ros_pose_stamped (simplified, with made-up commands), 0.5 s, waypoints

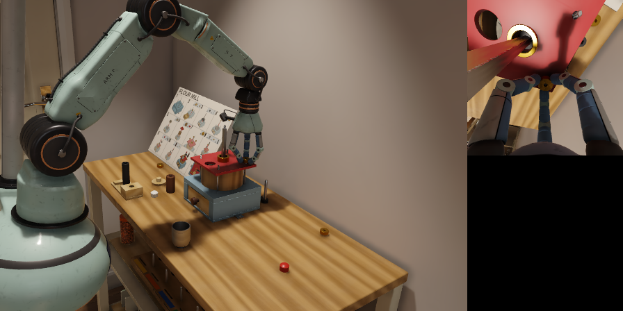R 530 16 170, 0 0 -100, 99 -14 0, 19, tips 0 -17 146, 16 9 147, -16 8 147. Base. Camera -203 -941 641, 54 76 -36, 82 -57 5
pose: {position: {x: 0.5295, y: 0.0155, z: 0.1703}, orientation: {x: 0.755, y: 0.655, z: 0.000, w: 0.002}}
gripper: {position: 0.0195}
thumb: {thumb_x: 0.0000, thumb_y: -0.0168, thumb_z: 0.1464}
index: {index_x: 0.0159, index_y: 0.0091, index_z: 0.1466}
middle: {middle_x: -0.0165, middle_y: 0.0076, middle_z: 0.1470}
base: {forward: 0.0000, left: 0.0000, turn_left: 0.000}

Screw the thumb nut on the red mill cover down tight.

pose: {position: {x: 0.5304, y: 0.0165, z: 0.1702}, orientation: {x: 0.877, y: 0.480, z: 0.002, w: -0.002}}
gripper: {position: 0.0045}
thumb: {thumb_x: 0.0000, thumb_y: -0.0055, thumb_z: 0.1402}
index: {index_x: 0.0001, index_y: -0.0002, index_z: 0.1374}
middle: {middle_x: 0.0021, middle_y: -0.0002, middle_z: 0.1367}
base: {forward: -0.0001, left: 0.0001, turn_left: 0.000}
